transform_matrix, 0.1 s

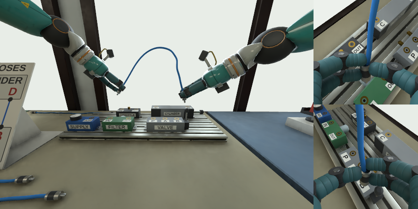R 569 -79 159, 44 71 -55, 85 -52 1, 4, tips 0 -13 129, 12 7 130, -12 10 131. L 630 150 168, 44 -52 -73, -75 -66 1, 4, tips 0 12 128, 12 -6 130, -12 -11 131. Base. Camera 200 2 235, 96 2 -28, 2 -100 0
right matrix: 0.279 0.854 0.439 0.569 0.479 -0.520 0.707 -0.079 0.832 0.013 -0.555 0.159; gripper: 0.004; thumb: 0.000 -0.013 0.129; index: 0.012 0.007 0.130; middle: -0.012 0.010 0.131
left matrix: 0.487 -0.752 0.444 0.630 -0.540 -0.659 -0.523 0.150 0.686 0.015 -0.728 0.168; gripper: 0.004; thumb: 0.000 0.012 0.128; index: 0.012 -0.006 0.130; middle: -0.012 -0.011 0.131
base: 0.000 0.000 0.000

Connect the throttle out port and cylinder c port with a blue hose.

right matrix: 0.251 0.835 0.490 0.591 0.402 -0.551 0.731 -0.064 0.880 0.014 -0.474 0.160; gripper: 0.000; thumb: 0.000 -0.002 0.122; index: 0.012 -0.002 0.125; middle: -0.012 0.000 0.125
left matrix: 0.465 -0.693 0.551 0.643 -0.436 -0.721 -0.538 0.143 0.770 0.010 -0.638 0.161; gripper: 0.000; thumb: 0.000 0.002 0.122; index: 0.012 0.001 0.125; middle: -0.012 -0.001 0.125
